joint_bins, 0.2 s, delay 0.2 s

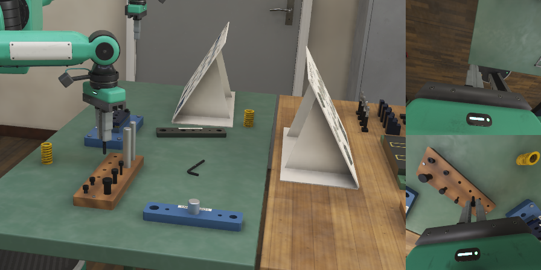R joints 94 105 -94 109 -91 90 -30, 359 -635 108, 1 0 -100, -56 83 0, 12. L joints 100 59 -90 121 99 -94 46, 481 262 182, 0 0 -100, -29 -96 0, 0. Torso joints 621. Base. Camera 363 -1947 582, 16 93 -34, 99 -16 5

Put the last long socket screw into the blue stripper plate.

130 127 129 142 129 130 86 0 128 128 128 128 128 128 128 0 128 128 128 128
